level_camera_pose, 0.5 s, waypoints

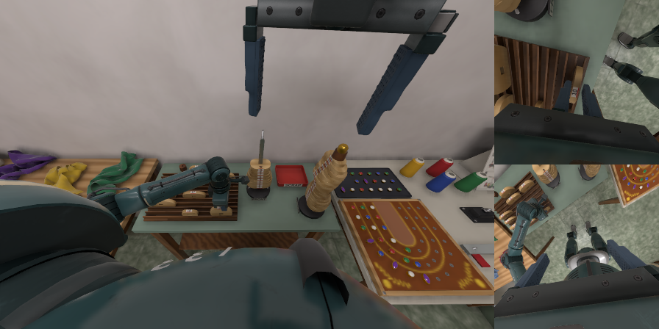R 67 91 170, 0 100 0, 95 0 -32, 110. L -89 576 334, 0 100 0, 0 0 -100, 21. Base. Head 18 46. Camera 1431, 0 72 69, 100 0 0
R517523292500600500595500468110 L478644334500600500500500400021 B500500500 E500500

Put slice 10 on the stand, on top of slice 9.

R517523293 L478651334500600500500500400021
